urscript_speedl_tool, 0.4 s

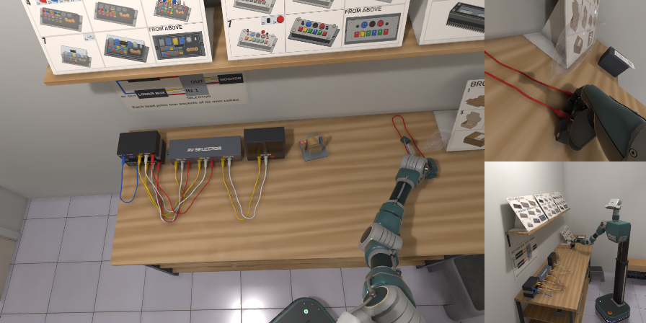R 573 1279 521, -4 99 15, 98 1 20, 11, tips 17 28 106, 18 65 107, 6 43 74, -10 40 66, -22 39 60. Base. Camera 1276, -9 91 42, 100 10 0

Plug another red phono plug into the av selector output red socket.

speedl(in_tool([-0.001, 0.000, 0.002, 0.00, 0.00, 0.00]), a=5)
rq_move(226)
set_thumb([0.000, 0.000, 0.000])
set_index([0.000, 0.000, 0.000])
set_middle([0.000, 0.000, 0.000])
set_ring([0.000, 0.000, 0.000])
set_little([0.000, 0.000, 0.000])
set_base([0.000, 0.000, 0.000])
